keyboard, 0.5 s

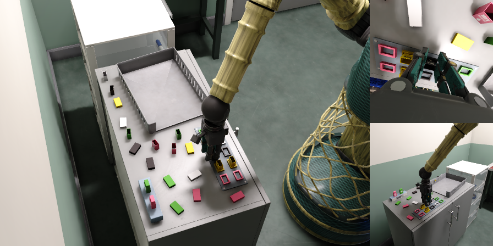R 111 1225 866, 0 100 0, -33 0 94, 25. Base. Camera 1264, 1 78 63, 100 -2 0

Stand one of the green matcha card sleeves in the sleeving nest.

> z11
